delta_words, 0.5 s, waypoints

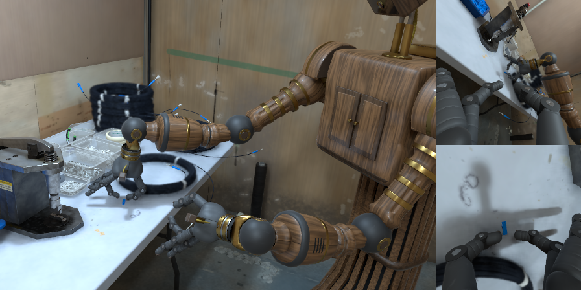R -258 618 1057, -16 99 -4, -98 -17 -9, 19, tips 0 -20 129, 23 102 129, 0 17 131, -23 102 129. L -66 502 807, -79 18 59, 24 -80 56, 18, tips 0 19 145, 23 -100 132, 0 -17 146, -23 -100 132. Camera 1381, 3 36 93, 100 -7 0

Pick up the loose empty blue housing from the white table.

R right 2 down 14 away 2 tipaway 2 tipright 5t500501499i500500500m500500500r500500500 L right 0 open 1t500500500i500496496m500500501r500496496
